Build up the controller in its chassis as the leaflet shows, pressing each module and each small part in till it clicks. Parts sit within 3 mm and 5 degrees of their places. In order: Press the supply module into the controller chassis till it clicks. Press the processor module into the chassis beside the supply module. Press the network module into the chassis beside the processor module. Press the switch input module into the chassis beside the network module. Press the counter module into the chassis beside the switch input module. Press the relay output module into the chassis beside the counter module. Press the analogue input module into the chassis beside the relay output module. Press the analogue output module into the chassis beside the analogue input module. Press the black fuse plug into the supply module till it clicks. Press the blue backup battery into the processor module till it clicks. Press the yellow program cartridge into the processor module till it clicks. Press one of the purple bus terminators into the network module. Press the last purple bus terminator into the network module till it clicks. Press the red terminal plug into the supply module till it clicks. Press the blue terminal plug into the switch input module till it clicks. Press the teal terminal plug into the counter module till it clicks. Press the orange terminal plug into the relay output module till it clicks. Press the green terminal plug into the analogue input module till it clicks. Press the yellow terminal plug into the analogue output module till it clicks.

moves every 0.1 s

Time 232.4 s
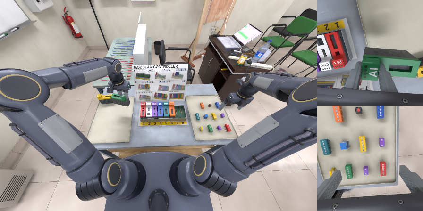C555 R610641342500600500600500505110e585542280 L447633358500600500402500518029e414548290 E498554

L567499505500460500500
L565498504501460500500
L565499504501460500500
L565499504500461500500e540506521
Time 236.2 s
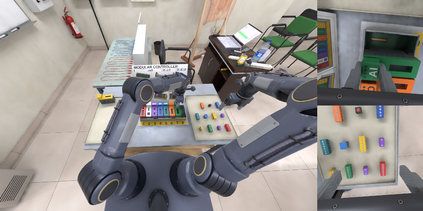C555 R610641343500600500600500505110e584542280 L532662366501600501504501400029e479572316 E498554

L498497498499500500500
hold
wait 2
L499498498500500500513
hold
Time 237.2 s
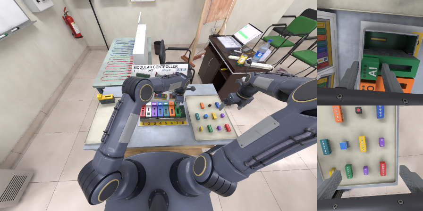C555 R610641342500600500600500505110e584542279 L531661366501600501504501400042e479572315 E498554

L499496500
L499483499
L495469499500502500500
L478465502500508500500
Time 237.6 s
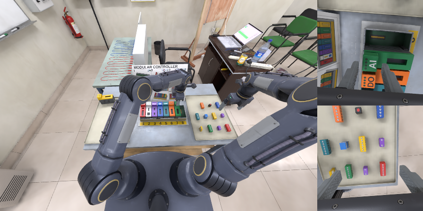C555 R609641342500600500600500505110e584542280 L530653366501600501502501400042e478569314 E498554

L457472505500514500500
L440485507499516500500
L434494507499517500500
L433499508500517500500e453490501
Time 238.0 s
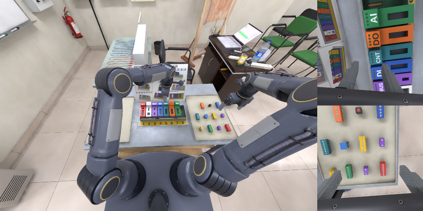C555 R610641342500600500600500505110e584542280 L506648369501600500479500402042e462560313 E498554

L432499508500518500500e452492500
L433499508500518500500e455495498
L432499508500518501500e458496497
L431500508500518501500
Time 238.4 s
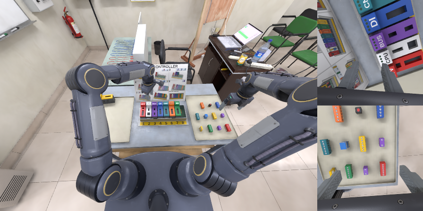C555 R610641342500600500600500505110e584542279 L479648372501600500454500411042e443557311 E498554

L433499507500517500500
L433499507500517500500
L432499508500518500500
L433500508500518500500
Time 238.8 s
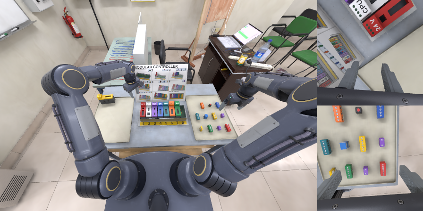C555 R610641342500600500600500505110e584542280 L451648376501600500434501425042e428557308 E498554

L431500508500518501500
L432499508500517501500e469511496
L433499508500517500500
L432500508500518500500
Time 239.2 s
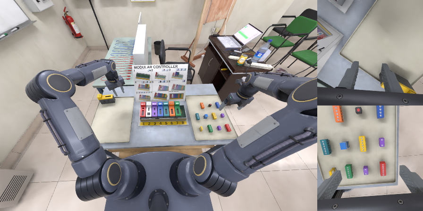C555 R610641342500600500600500505110e585542280 L423648379501600500417501444042e415561306 E498554

L434500508500518500500
L432499508500518501500
L434500507500517501500
L435503507500517501500
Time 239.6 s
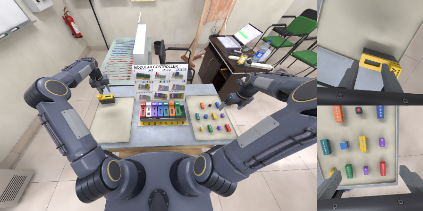C555 R610641342500600500600500505110e585542280 L399648382500600499407500463042e406568306 E498554

L441508507500516500500
L459516505500513500500
L476521502501510500500
L491514500501506501500
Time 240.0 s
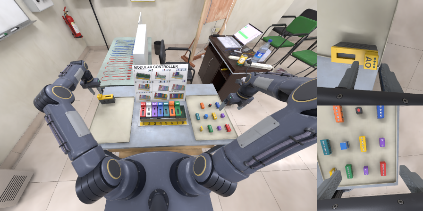C555 R610641342500600500600500505110e585542279 L381654384501600499402501482042e400579310 E498554

L497505499
hold
hold
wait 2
L502499499
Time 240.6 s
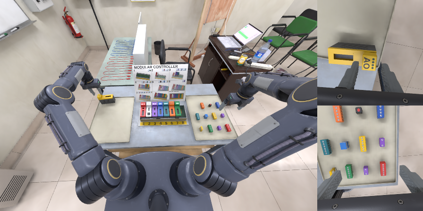C555 R610641342500600500600500505110e585542280 L380655384500600500401500484042e400580310 E498554

hold
hold
hold
L501508500
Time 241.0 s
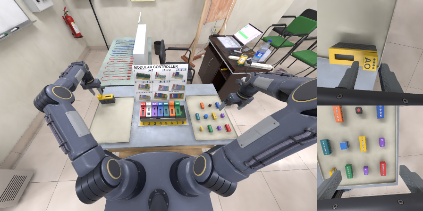C555 R610641342500600500600500505110e585542280 L380655384500600500401500483042e400580310 E498554

L501518500
L501522500
L500518499501500499460
L500510499501500499460
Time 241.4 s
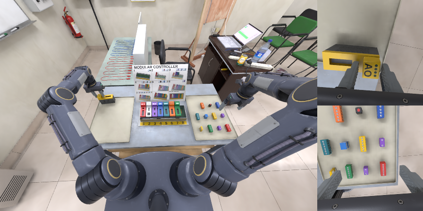C555 R610641342500600500600500505110e585542279 L381663384501600500401501483042e399583311 E498554

L500503499500500500460
hold
hold
L500499499500500500470
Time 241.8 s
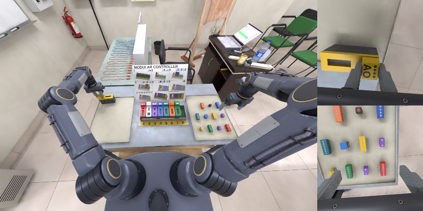C555 R610641342500600500600500505110e585542280 L381664384500600500401500484029e399584311 E498554

L500497499
L500486499500501500500e499498497
L502471499501503500500
L508454498501508500500
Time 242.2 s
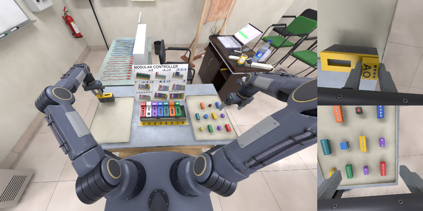C555 R610641342500600500600500505110e585542279 L381656384500600500401500486029e399582310 E498554

L519445496500513499500
L536447495500517499500
L551457493500519500500
L562470492500520500500
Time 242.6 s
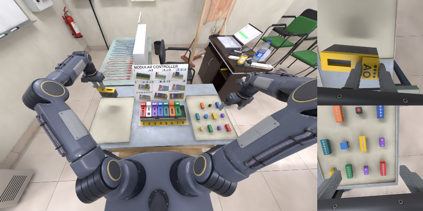C555 R610641342500600500600500505110e585542279 L397637383500600500401500511029e404569306 E498554

L566479491500519500500
L568488491500519499500
L569492490500519499500e515488500
L568497490500519499500e515493503
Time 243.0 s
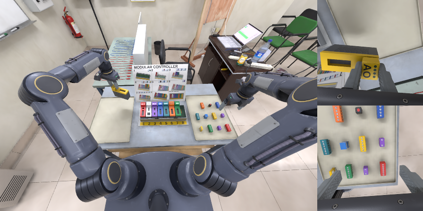C555 R610641342500600500600500505110e585542280 L425633379500600500407500538029e411561303 E498554

L568498491500519500500e518496507
L568499491500519500500
L568499491499519499500
L567499490499519499500
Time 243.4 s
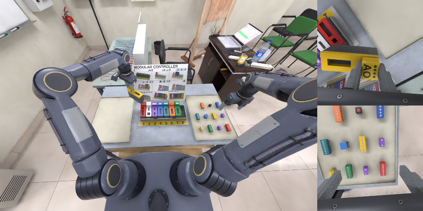C555 R610641342500600500600500505110e584542279 L453633376500600500421500561029e419559306 E498554

L568498490500519499500
L567498490500518500500
L569499490500519500500
L567499491500519500500e534511517
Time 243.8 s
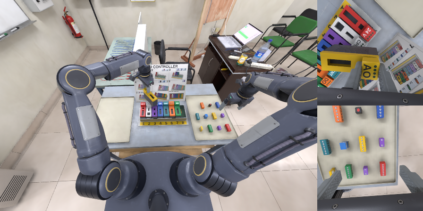C555 R610641342500600500600500505110e584542279 L481633373499600500440500580029e432560312 E498554

L569499491500519499500
L568499491500519499500
L568499490500519499500
L569498490500519499500
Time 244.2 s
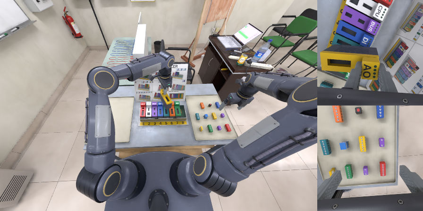C555 R610641342500600500600500505110e584542279 L510633370500600500464500593029e449565318 E498554

L567498491500519500500
L565499491500518500500
L559500491501517499500
L547503493501514499500
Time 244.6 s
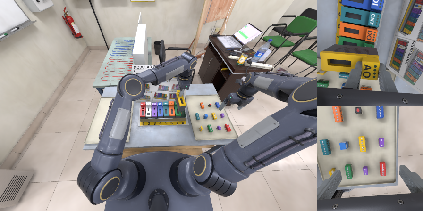C555 R610641342500600500600500505110e584542279 L536633367500600500489500599029e471573319 E498554

L534505494500511499500
L517504497500506500500
hold
hold
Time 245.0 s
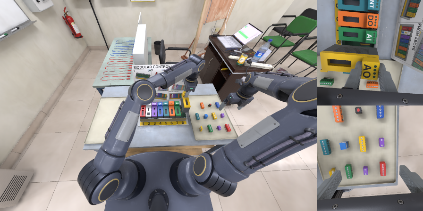C555 R609641342500600500600500505110e584542279 L543635366500600500497500600029e481578318 E498554

L498498498
L498500498
L498509498
L498520498
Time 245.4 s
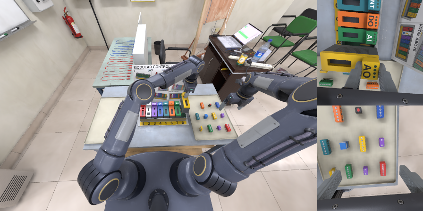C555 R609641342500600500600500505110e584542279 L542638366500600500496500600029e480578318 E498554

L498531498499499499500e494512509
L498535498e495515510
L498532499e497514508
L499525498e501512506
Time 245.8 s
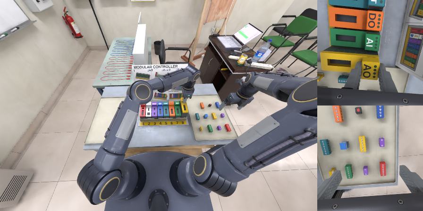C555 R609641342500600500600500505110e584542279 L542651366501600500495500600029e478583321 E498554

L499522499
L499523499501500500500
L499524499502500500500
L499523499
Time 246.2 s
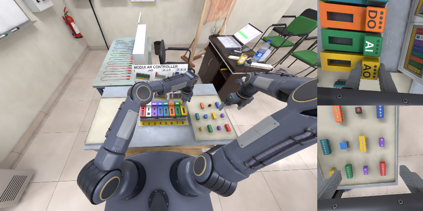C555 R610641342500600500600500505110e584542280 L542660366501600501496499600029e478586323 E498554

L499519499
hold
L499504498
L499499498499500500500
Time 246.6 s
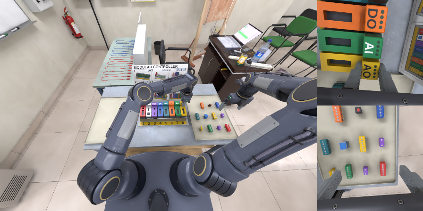C555 R610641342500600500600500505110e584542280 L542661366500600501496499600029e478587323 E498554

L499497498
hold
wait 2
L499498498499500500513
hold
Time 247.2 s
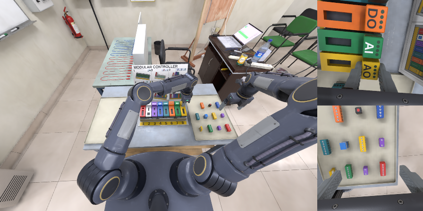C555 R609641342500600500600500505110e584542279 L542661366500600501496499600029e478587323 E498554

hold
hold
R499499501500500500460 L498497499500500500500
R497500511500500500460 L498483499
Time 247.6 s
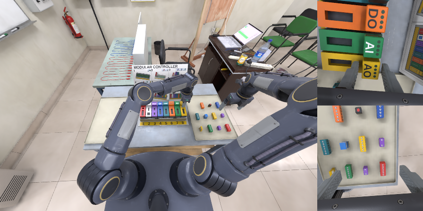C555 R610641342500600500600500505110e584542280 L542661366500600500496500600042e478587323 E498554

R494501523500500500460 L496467498
R490505537 L483457496
R489510547 L466457492
R487521552501501500460 L448467489
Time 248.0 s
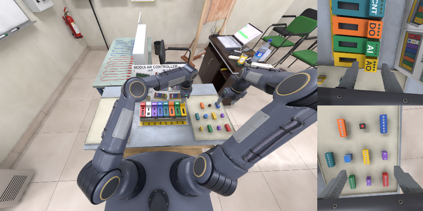C555 R606643356500600499600500505082e584547291 L536646365500600501496500600042e471576321 E498554

R488532549501501499460 L438482486e438468496
R491544538500501499462 L432493485e435474493
R494548526 L431497484e439478488
R498544513501501500500 L431499483
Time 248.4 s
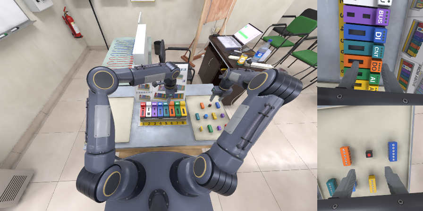C555 R603660373500600499600500504047e585561308 L510641359500600501496499600042e446564317 E498554

R499534505 L430499484
R500518500 L431500484
L431500484
L432500484
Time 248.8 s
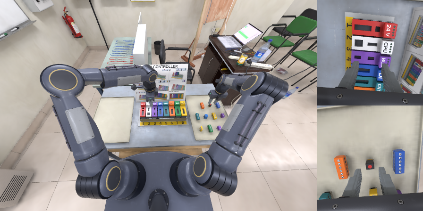C555 R603669374500600500600500503032e586566312 L483641352501600501496499600042e425556306 E498554

R500499498 L431499484e458489466
L432499485
L432500485
L433500485
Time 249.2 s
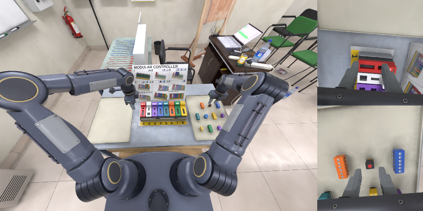C555 R603669374500600500600500503032e586565312 L455641346501600500496500600042e409551290 E498554

L432499485
L434499485
L434500485
L435500485
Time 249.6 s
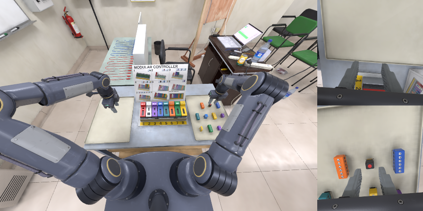C555 R603669374500600500600500503032e586566312 L428641340501600500496500600042e403547274 E498554

L438499486
L449499488
L462499491
L480500495
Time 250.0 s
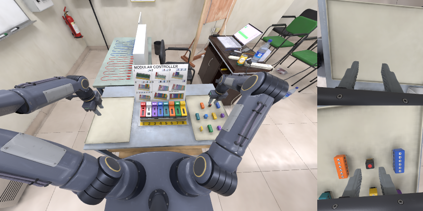C555 R603669374500600500600500503032e586566312 L406641335501600500496500600042e402545266 E498554

hold
hold
L501499499
R500501500
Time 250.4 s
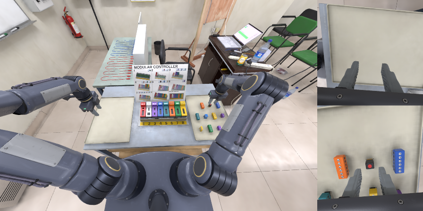C555 R603669374500600500600500503032e586566312 L404641335500600500496500600042e402545266 E498554

R500509500500499500500
R500517500500498500500
R500520500501498500500
R500517500501499500468
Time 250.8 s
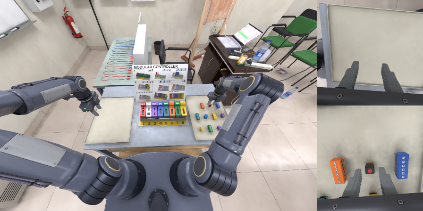C555 R603675375500600500600500505032e587569314 L405641335500600500496500600042e402545266 E498554

R499510499
R500503499
hold
hold
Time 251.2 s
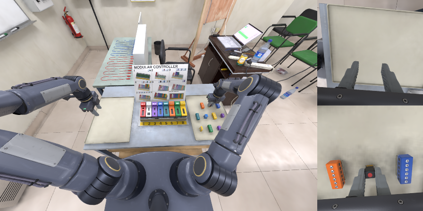C555 R603678375500600500600500505017e587570315 L405641335500600500496500600042e402545266 E498554

hold
R500497500
R500488500
R499476499
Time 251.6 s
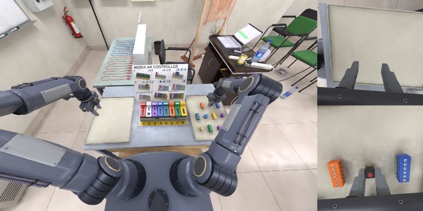C555 R603675375500600501600500505017e587569314 L405641335500600500496500600042e402545266 E498554

R498462498
R494453498
R482449497
R467452495
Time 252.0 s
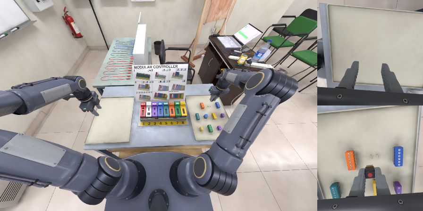C555 R600659374500600501600500505017e584560308 L405641335500600500496500600042e402545266 E498554

R452461493
R442472492
R437484491
R435490491
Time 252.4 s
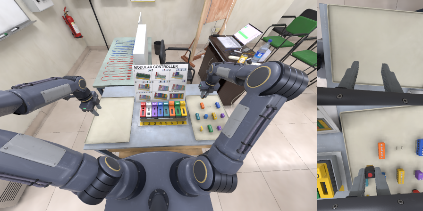C555 R574646371500600501600500505017e575550302 L405641335500600500496500600042e402545266 E498554

R436495490
R435498490
R436499491
R434500491
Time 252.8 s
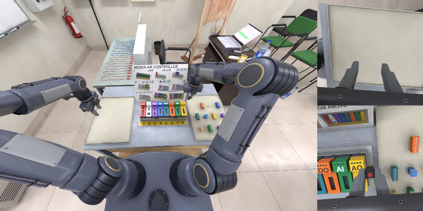C555 R547645367500600500600500505017e566546302 L405641335500600500496500600042e402545266 E498554

R435500491
R435499491
R435499490
R434499490500501501500
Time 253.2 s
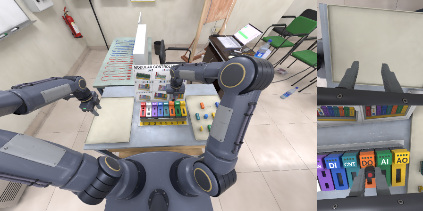C555 R520645363500600500600500505017e554546304 L405641335500600500496500600042e402545266 E498554

R436500491
R435500491
R435499490
R434499490
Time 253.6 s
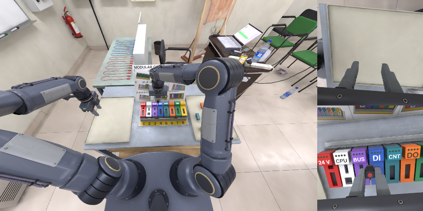C555 R494645359500600500600500504017e540548306 L405641335500600500496500600042e402545266 E498554

R436501491500500500500
R440504491
R455514493
R473523495
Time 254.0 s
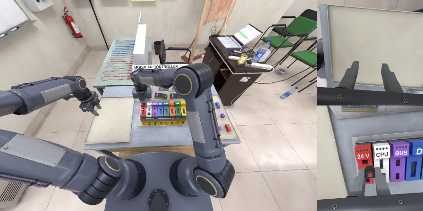C555 R472649356501600500600499504017e524554308 L405641335500600500496500600042e402545266 E498554

R488526498e489514510
R497520499e496510508 Le496503500
R501510499
hold
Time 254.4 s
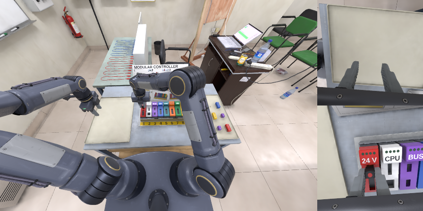C555 R470656356500600500600500504017e521558311 L405641335500600500496500600042e401546266 E498554

R501499499
hold
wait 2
R502500499
hold
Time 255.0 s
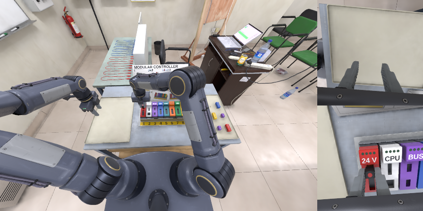C555 R470657356500600500600500504017e521558311 L405641335500600500496500600042e401546266 E498554

R502499500
hold
hold
hold
R501500498501500500500
